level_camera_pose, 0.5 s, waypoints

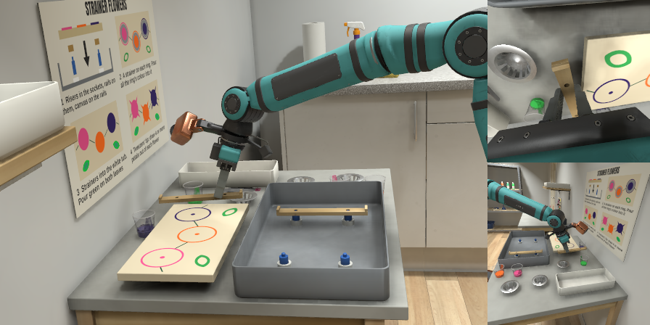R -101 483 1376, -35 94 -4, -3 -6 -100, 23. Camera 550, -2 29 96, 100 8 0
R475621594465594496497494400023

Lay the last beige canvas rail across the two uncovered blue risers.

R491604574466594496496494400000
